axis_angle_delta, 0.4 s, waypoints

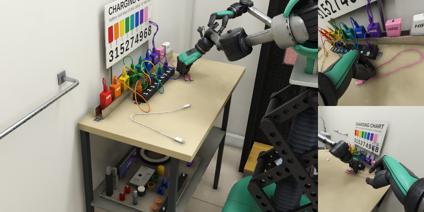R 461 -303 164, 7 62 -78, 79 45 42, 7, tips 15 31 124, 15 63 126, 6 44 74, -10 40 66, -21 39 60. L 539 -117 15, 13 -17 -98, -77 -64 1, 0, tips 15 -36 125, 16 -54 126, 6 -44 74, -10 -40 66, -21 -39 60. Base. Camera 27 1398 744, 33 -80 -50, -92 -40 4

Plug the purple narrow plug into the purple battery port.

right position: 0.1 0.0 0.0; rotation: 0.47 0.82 0.32 0.3; gripper: 0.7; thumb: 0.0 0.0 0.0; index: -0.1 0.0 0.0; middle: 0.0 0.0 0.0; little: 0.0 0.0 0.0
left position: 0.0 0.2 0.0; rotation: 0.84 -0.18 0.52 0.3; gripper: 0.0; thumb: 0.0 -0.9 -0.1; index: 0.1 0.7 -0.2; middle: 0.0 0.0 0.0; ring: 0.0 0.0 0.0; little: 0.0 0.0 0.0
base: 0.0 0.0 0.0
